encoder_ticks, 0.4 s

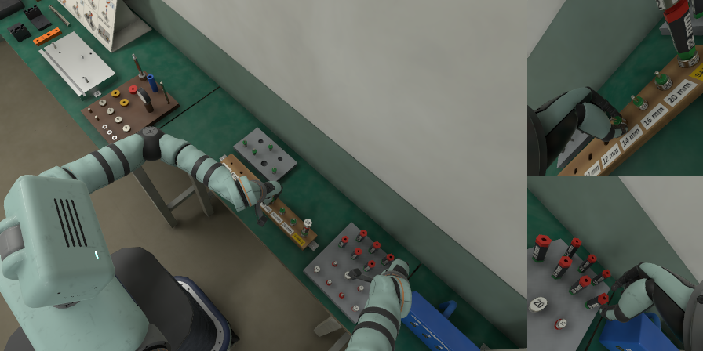R joints -56 144 37 82 120 -23 29, 601 -404 902, 0 0 -100, 100 0 0, 19, tips 13 17 104, 13 61 105, 5 37 63. L joints 80 24 -67 91 67 -103 112, 554 -32 838, 0 0 -100, -100 1 0, 4, tips 13 -27 104, 14 -50 106, 6 -37 55. Torso joints 189. Base. Camera 245 -326 1836, 31 33 -89, 72 -69 0
1411,3682,2473,2979,3410,1785,2374,19,13,17,104,13,61,105,5,37,63,2954,2326,1282,3086,2810,873,3328,4,13,-27,104,14,-50,106,6,-37,55,189,0,0,2048

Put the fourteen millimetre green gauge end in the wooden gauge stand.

1411,3682,2473,2979,3409,1785,2374,19,13,17,104,13,62,105,6,37,63,2953,2327,1282,3086,2809,875,3327,7,13,-24,105,13,-53,106,6,-37,54,189,0,0,2048
